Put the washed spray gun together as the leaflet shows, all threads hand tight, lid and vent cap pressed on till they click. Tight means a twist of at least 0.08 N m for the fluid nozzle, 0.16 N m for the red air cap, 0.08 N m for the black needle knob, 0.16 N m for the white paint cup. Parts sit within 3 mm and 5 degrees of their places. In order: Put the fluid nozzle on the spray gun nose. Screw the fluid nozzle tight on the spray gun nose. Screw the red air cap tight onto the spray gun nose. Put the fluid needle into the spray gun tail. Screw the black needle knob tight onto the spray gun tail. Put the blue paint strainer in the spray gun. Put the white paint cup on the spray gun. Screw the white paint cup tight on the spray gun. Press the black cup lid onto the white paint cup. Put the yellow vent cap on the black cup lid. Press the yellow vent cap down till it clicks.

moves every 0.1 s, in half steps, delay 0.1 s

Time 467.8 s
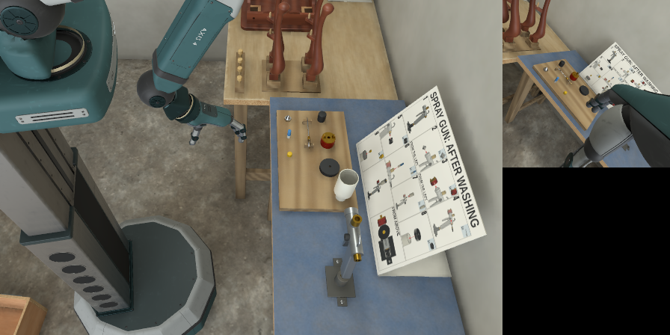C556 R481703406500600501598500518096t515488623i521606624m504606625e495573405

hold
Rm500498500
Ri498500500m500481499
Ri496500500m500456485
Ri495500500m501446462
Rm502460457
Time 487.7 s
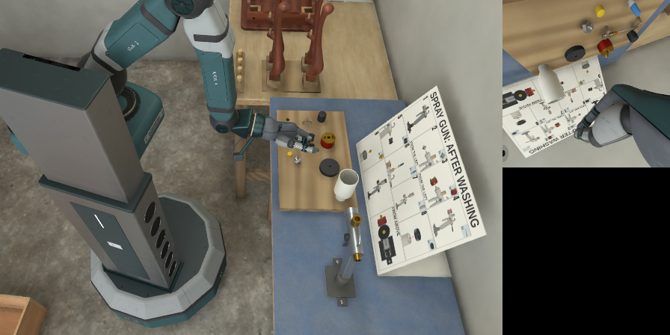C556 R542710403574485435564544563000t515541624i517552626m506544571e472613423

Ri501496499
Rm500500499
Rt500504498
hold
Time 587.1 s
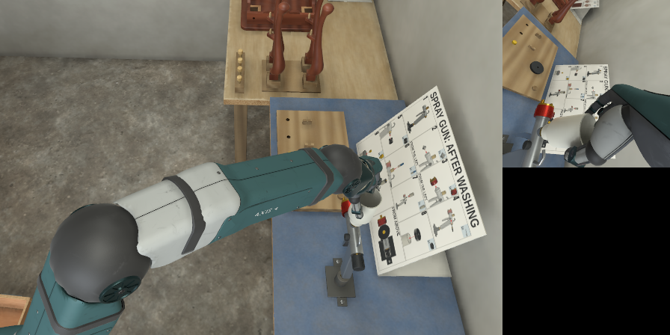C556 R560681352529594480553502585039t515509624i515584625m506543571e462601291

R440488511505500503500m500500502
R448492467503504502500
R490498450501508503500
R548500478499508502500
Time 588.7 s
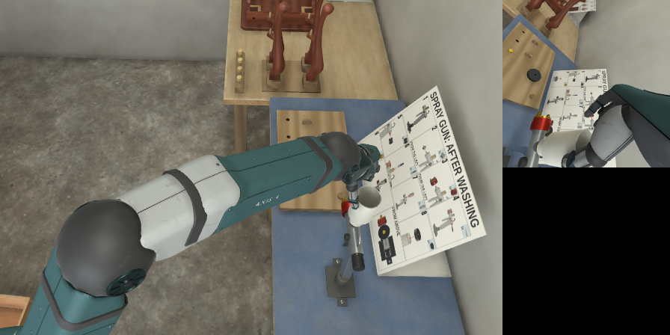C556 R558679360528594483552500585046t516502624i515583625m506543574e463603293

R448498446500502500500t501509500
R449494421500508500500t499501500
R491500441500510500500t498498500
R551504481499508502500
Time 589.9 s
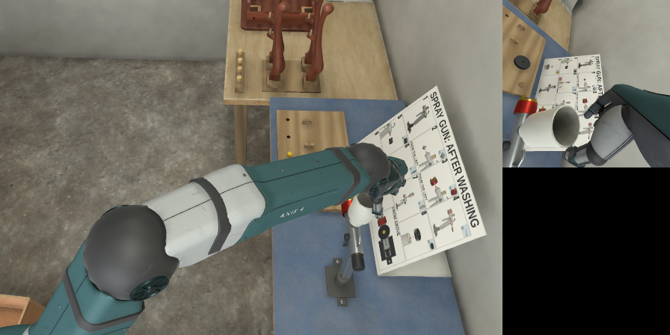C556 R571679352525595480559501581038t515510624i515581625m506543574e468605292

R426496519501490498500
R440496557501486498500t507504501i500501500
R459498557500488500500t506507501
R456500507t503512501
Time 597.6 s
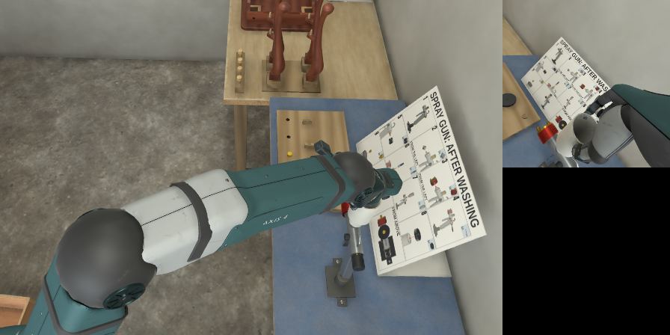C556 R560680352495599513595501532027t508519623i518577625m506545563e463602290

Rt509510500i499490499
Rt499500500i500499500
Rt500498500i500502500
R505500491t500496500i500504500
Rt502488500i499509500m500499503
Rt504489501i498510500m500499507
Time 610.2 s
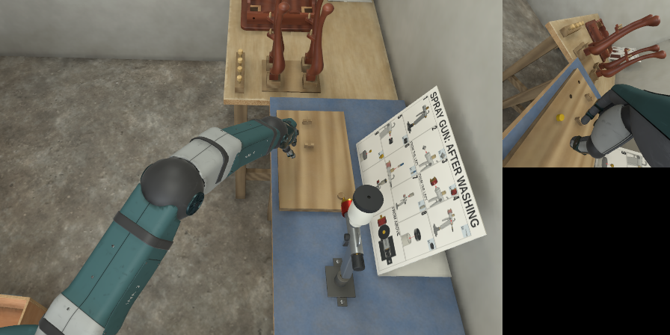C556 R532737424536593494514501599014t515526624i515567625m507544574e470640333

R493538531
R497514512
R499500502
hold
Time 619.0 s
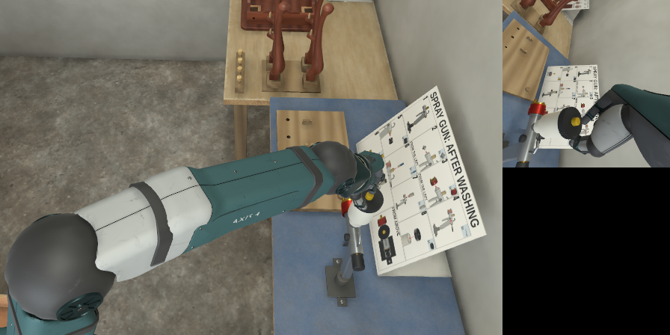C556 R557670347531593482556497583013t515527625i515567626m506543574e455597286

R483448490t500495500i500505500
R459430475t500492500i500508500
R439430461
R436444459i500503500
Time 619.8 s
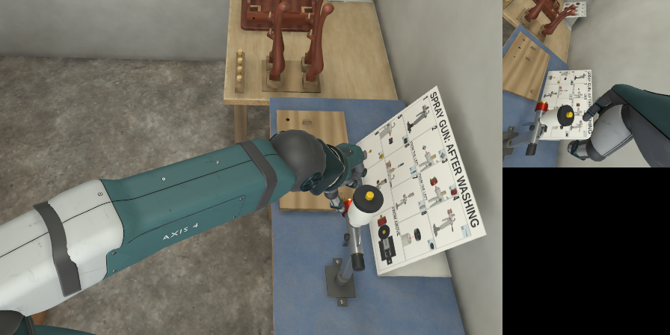C556 R542653338532593483556497583025t515519625i515574626m506543574e438591276

hold
hold
hold
hold
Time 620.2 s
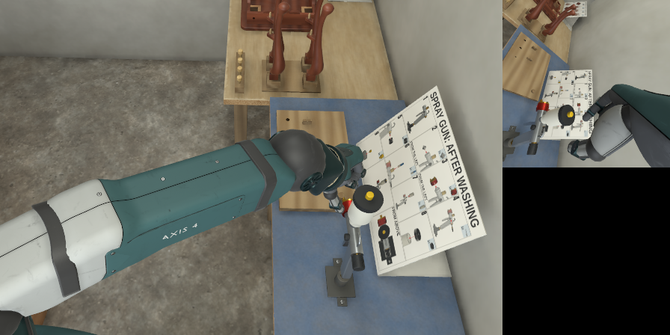C556 R542653338531593482556497583025t515519625i515574626m506543574e438591276

hold
hold
hold
hold
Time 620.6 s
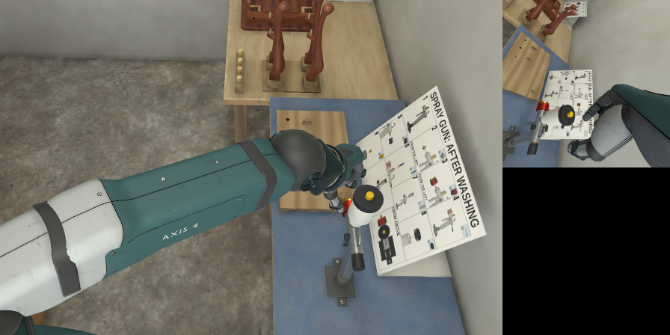C556 R542653338531593482556497583025t515519625i515574626m506543574e438591276

hold
hold
hold
hold
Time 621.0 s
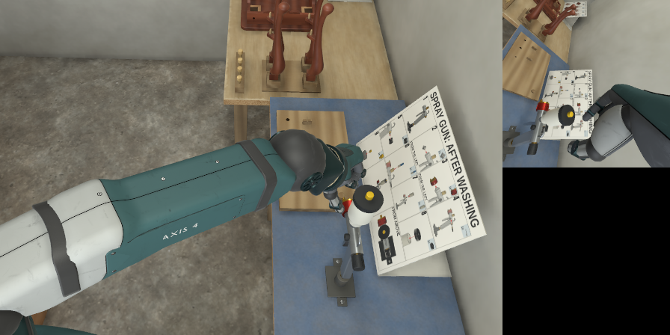C556 R542653338531593482556497583025t515519625i515574626m506543574e438591276

done
